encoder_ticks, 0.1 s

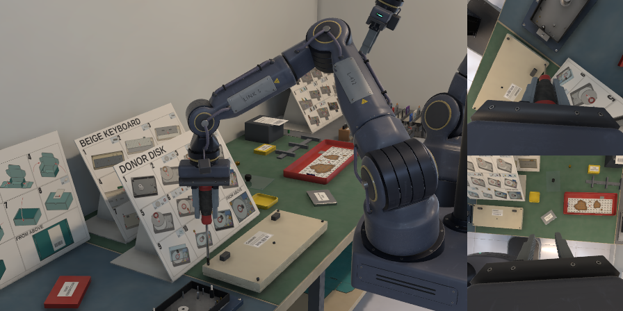R joints 23 -23 10 105 -7 72 -24, 326 -326 463, 39 5 -92, 15 -99 1, 38. L joints -47 69 -79 97 55 63 80, 488 207 168, 0 0 -100, 86 51 0, 29. Torso joints 589. Base. Camera -234 1229 754, 50 -80 -34, -85 -53 -2
2305,1782,2167,3239,1973,2869,1773,38,1513,2836,1148,3154,2672,2769,2955,29,589,0,0,2048

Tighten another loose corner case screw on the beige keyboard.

2305,1783,2168,3240,1973,2868,1774,38,1524,2797,1196,3159,2629,2726,2712,0,589,0,0,2048
